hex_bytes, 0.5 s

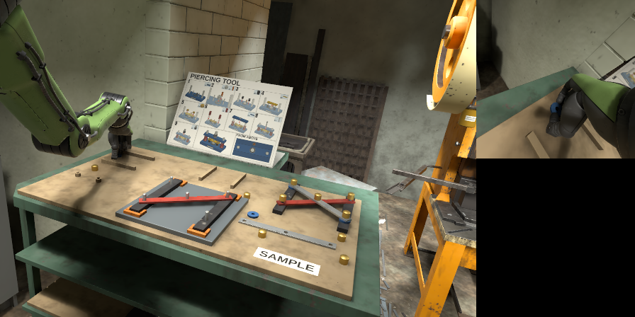R -352 420 1076, 0 100 0, -9 0 100, 13, tips 18 27 106, 18 65 107, 6 44 72, -10 40 64. Base. Camera 427, 3 34 94, 99 -10 0

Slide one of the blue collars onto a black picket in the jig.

8008007A0800800800FFF80482F7FB80A7D27F78018017C38008077D0800800800
